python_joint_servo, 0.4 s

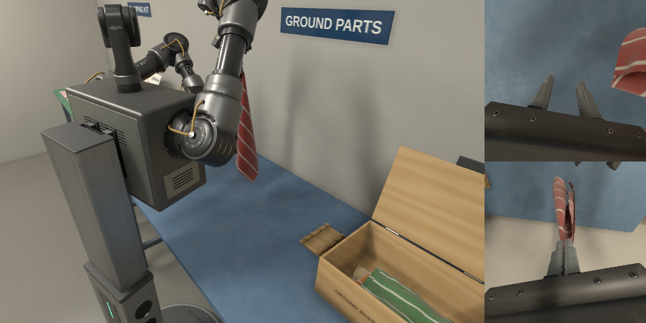R joints 143 -8 -113 73 -74 44 162, 534 19 549, 26 1 -97, -13 99 -3, 2. L joints 110 4 -124 128 -63 -14 59, 428 110 193, 25 6 -97, 51 -86 8, 38. Torso joints 864. Base. Camera -370 -711 803, 68 54 -49, 62 -79 -1
right.servo_j([2.487, -0.132, -1.972, 1.281, -1.285, 0.760, 2.830])
right.gripper.move(0.002)
left.servo_j([1.919, 0.068, -2.160, 2.229, -1.091, -0.238, 1.037])
left.gripper.move(0.038)
torso.move(0.864)
base.move(0.000, 0.000, 0.000)

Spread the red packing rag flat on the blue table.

right.servo_j([2.483, -0.142, -1.971, 1.263, -1.297, 0.753, 2.864])
right.gripper.move(0.000)
left.servo_j([1.923, -0.149, -2.188, 2.242, -1.198, -0.350, 1.134])
